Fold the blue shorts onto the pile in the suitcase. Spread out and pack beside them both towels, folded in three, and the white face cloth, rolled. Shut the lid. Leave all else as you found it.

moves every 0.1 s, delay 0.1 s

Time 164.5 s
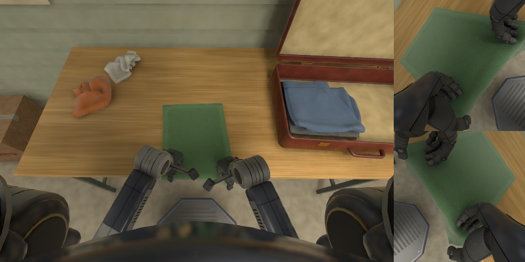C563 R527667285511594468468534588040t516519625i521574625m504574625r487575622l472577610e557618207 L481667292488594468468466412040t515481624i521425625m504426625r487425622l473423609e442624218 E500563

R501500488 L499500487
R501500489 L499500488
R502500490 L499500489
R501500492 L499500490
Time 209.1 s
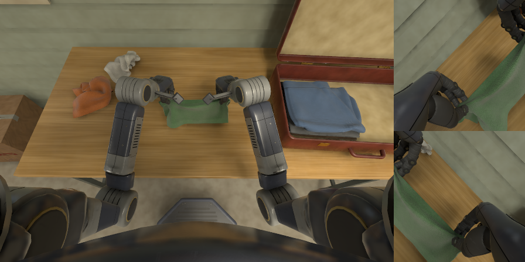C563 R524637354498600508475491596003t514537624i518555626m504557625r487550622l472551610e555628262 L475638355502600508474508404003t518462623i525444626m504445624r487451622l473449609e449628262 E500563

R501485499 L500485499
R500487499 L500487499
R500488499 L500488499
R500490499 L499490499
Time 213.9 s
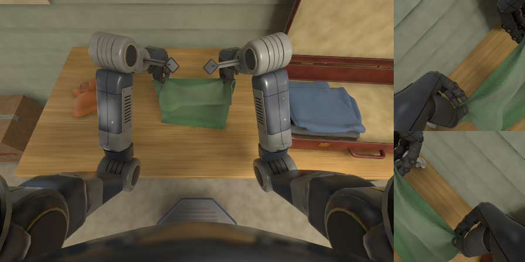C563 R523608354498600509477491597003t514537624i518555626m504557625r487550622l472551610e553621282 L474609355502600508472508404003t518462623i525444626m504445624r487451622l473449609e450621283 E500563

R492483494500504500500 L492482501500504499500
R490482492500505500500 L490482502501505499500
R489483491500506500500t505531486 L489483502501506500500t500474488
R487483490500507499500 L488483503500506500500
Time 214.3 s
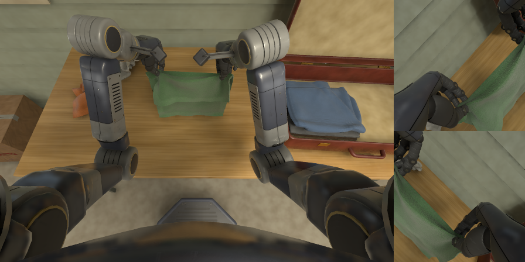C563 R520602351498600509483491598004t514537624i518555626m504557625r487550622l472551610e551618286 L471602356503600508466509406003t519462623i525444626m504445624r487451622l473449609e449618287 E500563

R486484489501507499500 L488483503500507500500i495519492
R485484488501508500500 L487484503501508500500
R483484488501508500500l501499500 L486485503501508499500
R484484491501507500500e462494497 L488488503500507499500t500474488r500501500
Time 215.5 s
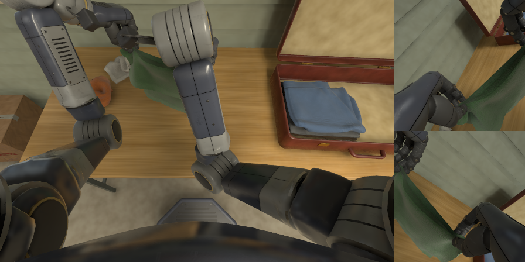C563 R498586339503599511517489598003t513538624i518555626m504557625r487550622l473550610e513608280 L456586361508599508436512424000t516460623i518443627m503447624r487451622l473450609e440605302 E500563

R478491487501510499500e476487483 L487490504501509500500i501523491e476488504
R478492487501510499500e478487484 L489491503501510500500t501474488e478488503
R478493488501509500500e480487484 L489492503501510500500t501474487i498524490m501507497e480488502
R479494489501509500500e482486485 L490493503501509499500r500501500e483489502
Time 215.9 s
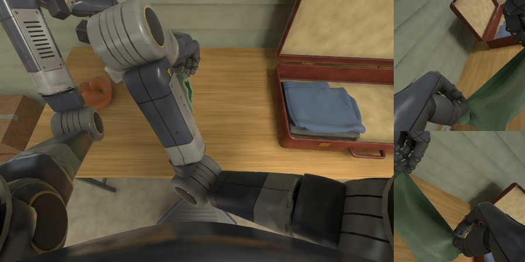C563 R487582333505599512533487593003t512538624i518555626m504557625r487551622l473550610e500601270 L449582363509599508424512436000t518459623i520443627m504447624r487452622l473451609e428598305 E500563

R480494489500509500500e483486486 L491494502501508499500e486490502
R480495489500509500500e485485487 L491495501501508500500t500473487e488490501
R481495491501508500500e486486486 L492495501501508500500e488490501
R483496492501507500500e487486486 L494496501500507500500e489491501
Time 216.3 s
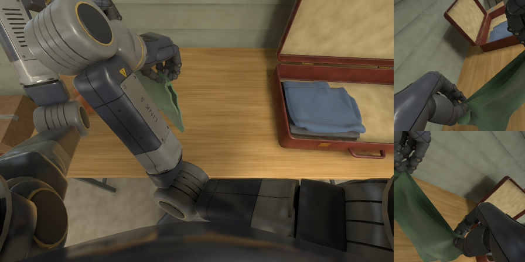C563 R479581330507599511544487589003t511538624i518555626m504557625r487551622l473550610e495596265 L446581365511599508418513445000t519459623i521443627m504448625r487453622l473451609e423595305 E500563

R485497492500506500500e488486486 L494497500500506500500e490492501
R486497493500506500500e489486486 L495497500501506500500e490492500
R488498494501505500500e491487488 L496497500501505500500i498525490e491493499
R491499495501504500500r501497499e493490491 L497498500500504500500e492494499
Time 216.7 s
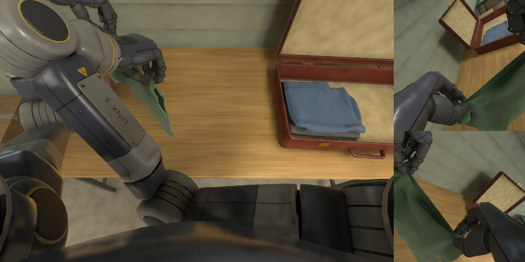C563 R471580327508599511553486584003t511538624i518554626m504557625r487551622l473550610e489589258 L443580365512599507412514454000t519459623i521443627m504448625r487453622l473451609e418590305 E500563

R494499496500503501500e495492493 L498499499500503500500e492495499
R496499497500502501500e496493495 L499499499500502500500m501507497e493496498
R498499498e497495496 Le495497498
L501499499
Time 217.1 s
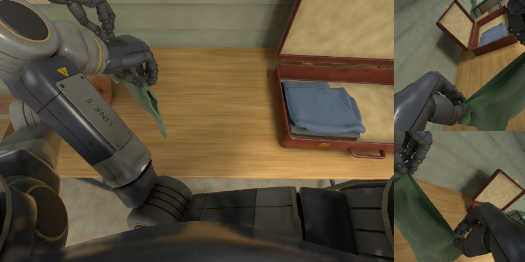C563 R468580326508599511556486582003t511537624i518554626m504557625r487551622l473550610e487586255 L442580366512599506411514457000t519460624i520443627m504448625r487453622l473451609e415589304 E500563

R501499498 L501499499t500472487
hold
hold
hold
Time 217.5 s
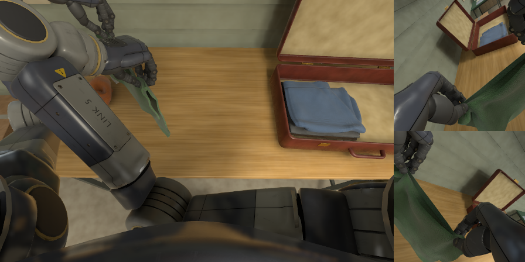C563 R468579326508599512556486582003t511537624i518554626m504557625r487551622l473550610e487586255 L442579366512599506411514457000t519459624i520443627m504448625r487453622l473451609e415589304 E500563

hold
R503499498
L502499498
hold
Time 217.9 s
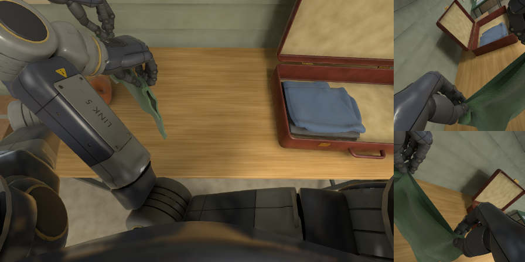C563 R469579326508599512556486582003t511537624i518554626m504557625r487551622l473550610e487586255 L442579365512599506411514457000t519459624i520443627m504448625r487453622l473451609e415589304 E500563

hold
hold
hold
hold
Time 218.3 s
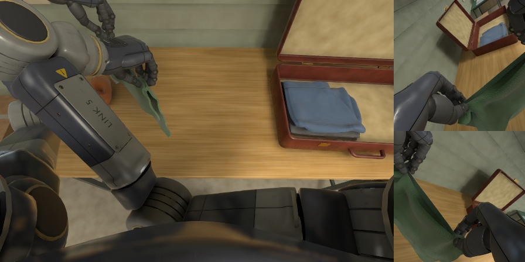C563 R469579326508599512556486582003t511537624i518554626m504557625r487551622l473550610e487586255 L442579365512599506411514457000t519459624i520443627m504448625r487453622l473451609e415589304 E500563

hold
hold
E500496
E500485
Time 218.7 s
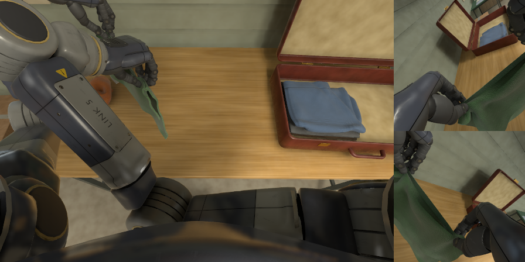C563 R469579326508599512556486582003t511537624i518554626m504557625r487551622l473550610e487586255 L442579365512599506411514457000t519459624i520443627m504448625r487453622l473451609e415589304 E500563

E500476
E500477
hold
hold
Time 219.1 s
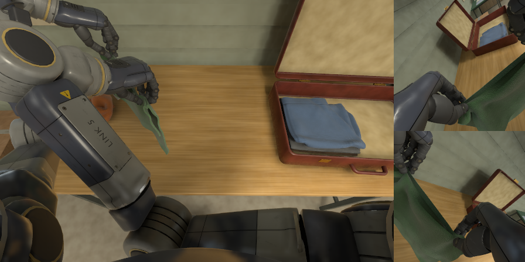C558 R469581324508599512556486582003t511537624i518554626m504557625r487551622l473550610e487588253 L442581364512599506411514457000t519459624i520443627m504448625r487453622l473451609e415590303 E500558

hold
hold
hold
hold
hold
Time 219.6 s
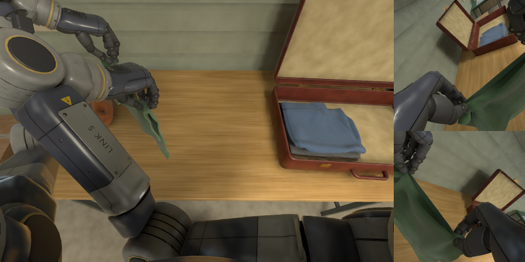C557 R469581324508599512556486582003t511537624i518554626m504557625r487551622l473550610e487588253 L442581364512599506411514457000t519459624i520443627m504448625r487453622l473451609e415590303 E500557

hold
hold
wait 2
B501498498
B503493495
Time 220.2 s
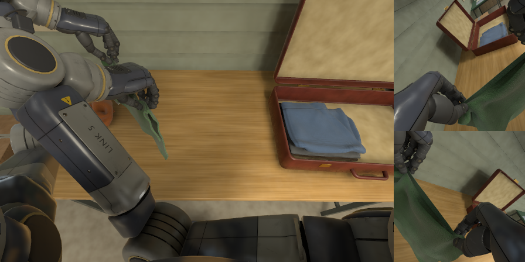C557 R469581324508599512556486582003t511537624i518554626m504557625r487551622l473550610e487588253 L442581364513599506411514457000t519459624i520443627m504448625r487453622l473451609e415590303 E500557

B506486492
B509479488
B511473483
B513467479
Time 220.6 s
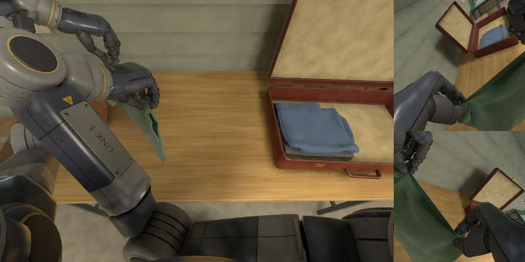C557 R469581324508599512556486582003t511537624i518554626m504557625r487551622l473550610e488588254 L442581364513599506411514457000t519459624i520443627m504448625r487453622l473451609e417590303 E500557

B516462476
B518457473
B519452470
B521448467
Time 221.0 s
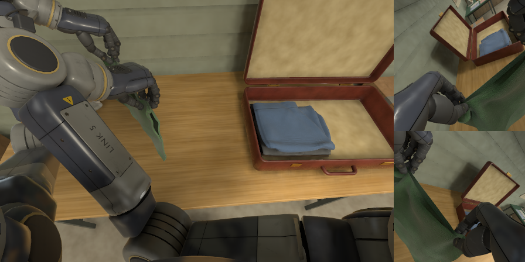C557 R469581324508599512556486582003t511537624i518554626m504557625r487551622l473550610e487588253 L442581364513599506411514457000t519459624i520443627m504448625r487453622l473451609e416590303 E500557

Rr501494497 B522444465
B523441463
B524438461
Rr501495498 B525436460
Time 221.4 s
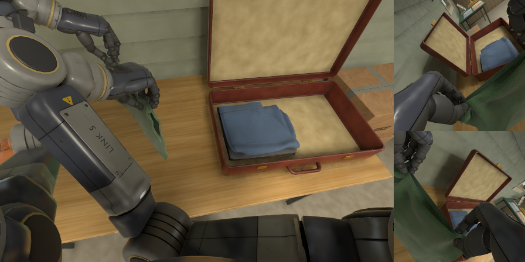C557 R469581324508599511556486582003t510537624i518554626m504557625r487550622l473550610e487588253 L442581364513599506411514457000t519459624i520443627m504448625r487453622l473451609e416590303 E500557

B526434459
B526433458
B526433458
B526434458
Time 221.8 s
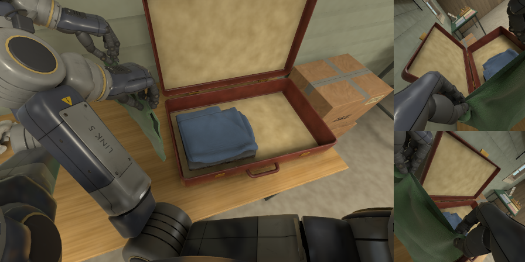C557 R469581324508599511556486582003t510537624i518554626m504557625r487550622l473550610e487588253 L442581364513599506411514457000t520459624i520443627m504449625r487453622l473451609e415590302 E500557

B526435459
B525436460
B524438462
B523441463
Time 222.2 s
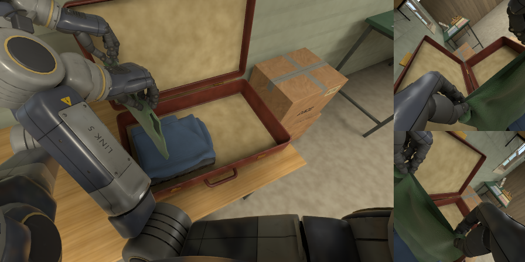C557 R469581324508599511556486582003t509537624i518553626m504558625r487550622l473550610e487588252 L442581363512599506411514457000t520459624i520443627m504449625r487453622l473451609e415590302 E500557

B522445465
B520449467
B519453470
B517457474
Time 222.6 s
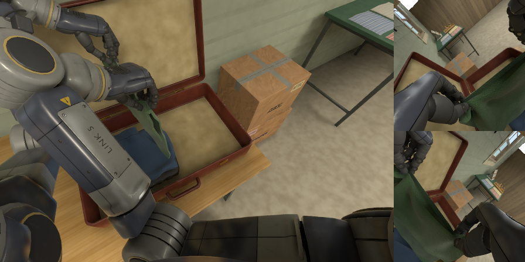C557 R468581324508599511556486582003t509537624i518553626m504558625r487550622l473550610e489588254 L441581363512599506411514457000t520459624i520443627m504449625r487453622l473451609e417590304 E500557

B515463477
B513469480
B511474484
L499499499 B508480488
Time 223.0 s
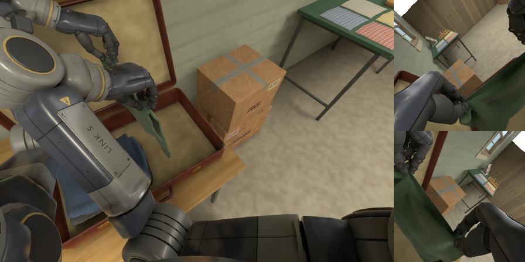C557 R468581324507599511556486582003t509537624i518553626m504558625r487550622l473550610e486588253 L441581363512599506411514457000t520459624i520443627m504449625r487453622l473451609e414590302 E500557

B505487491
B503493495
hold
hold
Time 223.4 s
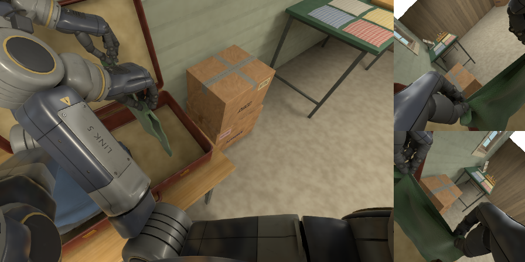C557 R468581324507599512556486582003t509537624i518553626m504558625r487550622l473550610e486588253 L441581364512599506411514457000t521459624i520443627m504449625r487453622l473451609e414590302 E500557

hold
hold
hold
hold
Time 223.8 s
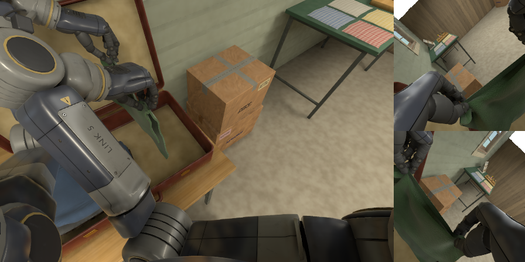C557 R469581324508599512556486582003t509537624i518553626m504558625r487550622l473550610e487588253 L442581364513599506411514457000t521459624i520443627m504449625r487453622l473451609e415590303 E500557

hold
R500499498 L500499498
hold
hold
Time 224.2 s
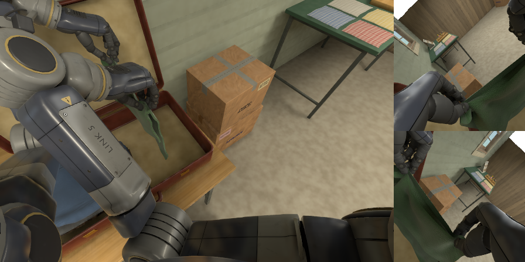C557 R468581324508599512556486582003t509537624i518553626m504558625r487550622l473550610e487588253 L442581364512599506411514457000t521459624i520443627m504449625r487453622l473451609e415590303 E500557

E512506
E532516
E547524
E544522
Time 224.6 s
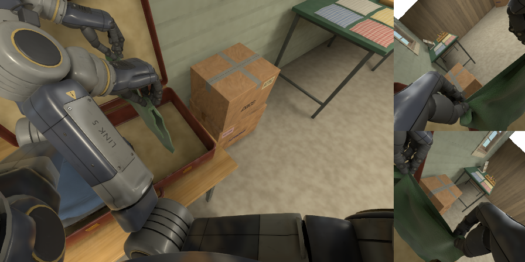C559 R473580326508599511560486579003t509537624i518553626m504558625r487550622l473550610e488587254 L448581367513599505409514461000t521459624i520443627m504449625r487453622l473451609e418590307 E503559

hold
hold
hold
hold
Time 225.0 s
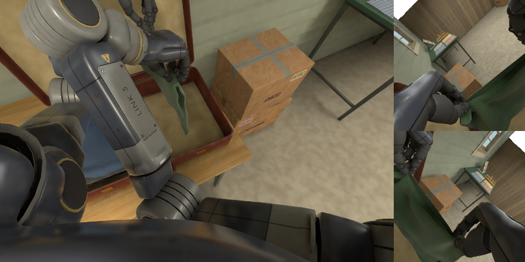C563 R487579330510599510571486569003t509537624i518553626m504558625r487550622l473550610e491586257 L468579375513599503404514475000t521459624i520443627m504449625r487453622l473451609e430589320 E511563

hold
hold
hold
hold
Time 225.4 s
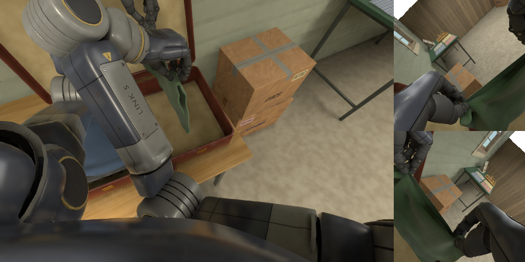C563 R487579331510599510571486569003t509537624i518553626m504558625r487550622l473550610e491586257 L469579375513599503404514475000t521459624i520443627m504449625r487453622l473451609e430589320 E511563

hold
hold
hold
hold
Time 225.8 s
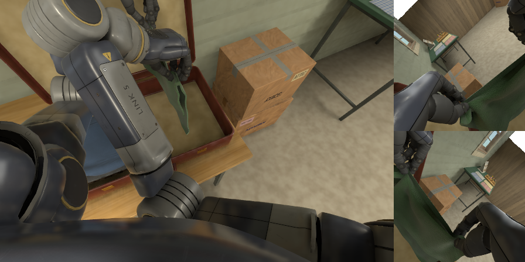C563 R487579331510599510571486569003t509537624i518553626m504558625r487550622l473550610e491586257 L469579375513599503404514475000t521459624i520443627m504449625r487453622l473451609e430589320 E511563

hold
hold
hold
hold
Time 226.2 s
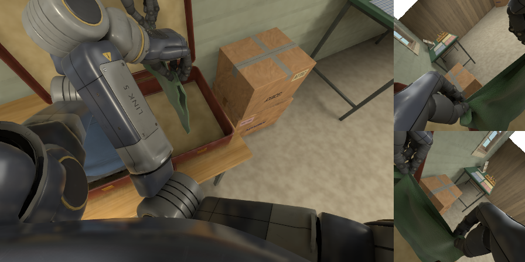C563 R487579331510599510571486569003t509537624i518553626m504558625r487550622l473550610e491586257 L469579375513599503404514475000t521459624i520443627m504449625r487453622l473451609e430589320 E511563

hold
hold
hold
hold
